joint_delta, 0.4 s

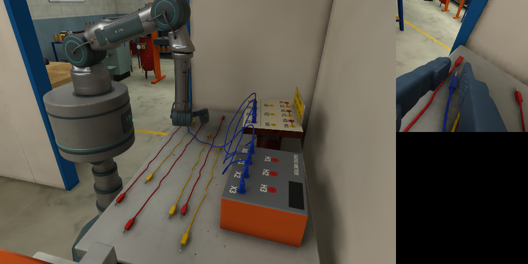R joints 18 65 117 75 70 -12, 429 107 48, 3 94 -33, 99 2 14, 20. Torso joints 310. Base. Camera 503 -1032 532, -2 89 -46, 100 1 -2

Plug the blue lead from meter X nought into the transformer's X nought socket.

R496527475505495497500 B500500500
